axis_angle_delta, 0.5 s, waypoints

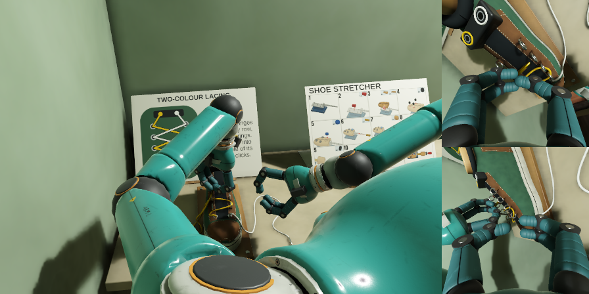R 469 -96 126, 70 51 -50, -42 -27 -87, 13, tips 0 -16 130, 12 14 131, -12 14 131. L 570 -21 121, 26 6 -96, -90 -33 -27, 0, tips 0 7 130, 12 -5 131, -12 -1 131. Base. Camera -125 320 613, 79 -42 -44, -49 -87 -5

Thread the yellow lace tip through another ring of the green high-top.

right position: 2.5 -0.4 -1.0; rotation: -0.01 0.01 1.00 1.0; gripper: 1.3; index: 0.0 -0.1 0.0; middle: 0.0 0.0 0.0
left position: 0.0 -0.7 -0.4; rotation: -0.33 -0.60 -0.73 3.9; thumb: 0.0 -0.3 -0.1; index: 0.0 0.2 -0.1; middle: 0.0 0.2 -0.1
base: 0.0 0.0 0.0
